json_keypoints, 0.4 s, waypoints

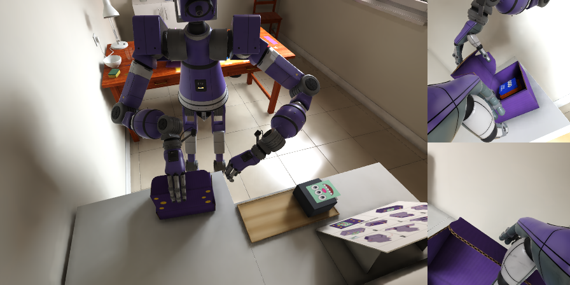R 530 -51 1003, 38 6 -92, 91 15 38, 96, tips 15 -12 123, 21 105 124, 4 106 126, -13 107 121. L 421 139 915, 11 -25 -96, -38 88 -28, 14, tips 15 -32 124, 21 -61 125, 4 -61 125, -13 -62 121. Base. Camera 893 65 1644, -67 -1 -75, 0 100 -1
{"right": {"points": [484.8, -58.3, 1114.2, 477.2, -60.0, 981.2, 583.0, -42.5, 1025.5], "thumb": [15.0, -12.3, 123.0], "index": [20.9, 105.4, 124.3], "middle": [3.8, 106.4, 125.6], "ring": [-12.7, 107.2, 121.2]}, "left": {"points": [407.6, 169.6, 1030.0, 414.4, 154.4, 909.9, 427.5, 124.3, 919.3], "thumb": [14.8, -32.0, 124.3], "index": [20.9, -61.0, 125.1], "middle": [4.4, -61.4, 125.0], "ring": [-12.5, -62.2, 121.5]}, "base": [0.0, 0.0, 0.000]}

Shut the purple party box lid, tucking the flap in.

{"right": {"points": [472.8, -60.6, 1105.7, 464.4, -62.2, 972.7, 570.4, -44.7, 1016.4], "thumb": [15.1, -12.6, 123.0], "index": [20.8, 104.9, 124.6], "middle": [3.9, 106.7, 125.5], "ring": [-12.6, 106.7, 121.6]}, "left": {"points": [414.8, 168.3, 1026.2, 423.3, 154.3, 906.1, 436.2, 124.2, 915.4], "thumb": [14.8, -31.7, 124.3], "index": [21.0, -61.7, 124.9], "ring": [-12.5, -61.7, 121.6]}, "base": [0.0, -0.1, 0.000]}
